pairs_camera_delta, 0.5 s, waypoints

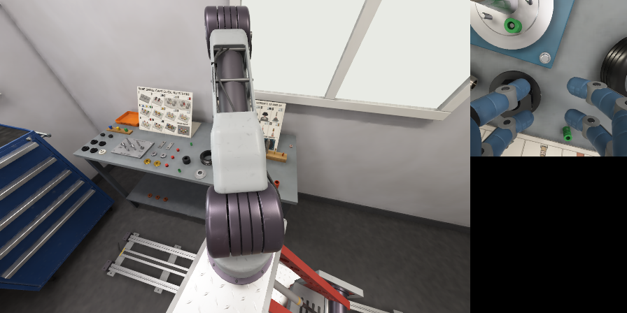R -36 -47 941, 0 68 73, -100 7 -6, 36, tips 18 -25 146, 18 26 147, -18 24 146, -18 -24 146. Base. Camera 1518, 0 -69 -72

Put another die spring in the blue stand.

position x=-44 y=-39 z=+56 rotation rx=+0.2 ry=+12.6 rz=+13.3 grip=-1 thumb thumb_x=+0 thumb_y=-1 thumb_z=+0 index index_x=+0 index_y=-1 index_z=+0 middle middle_x=+0 middle_y=+0 middle_z=+0 ring ring_x=+0 ring_y=+0 ring_z=+0 | base forward=+0 left=+0 turn_left=+0.0
